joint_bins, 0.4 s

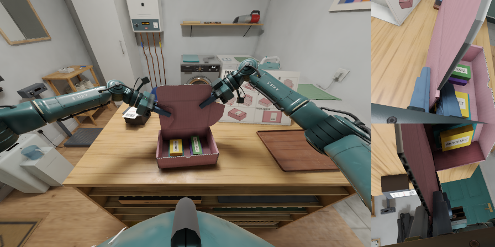R joints 76 28 -59 66 -68 82 -60, 569 -70 206, -7 76 -65, -100 -9 1, 3. L joints 86 43 -91 81 -40 52 -67, 551 76 175, 7 -85 -52, -100 -8 1, 10. Torso joints 405. Base. Head 0 40. Camera 114 0 482, 77 0 -64, 0 -100 0

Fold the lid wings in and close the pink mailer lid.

84 143 170 104 184 134 71 92 128 128 128 128 128 128 128 0 128 128 128 128 128 128
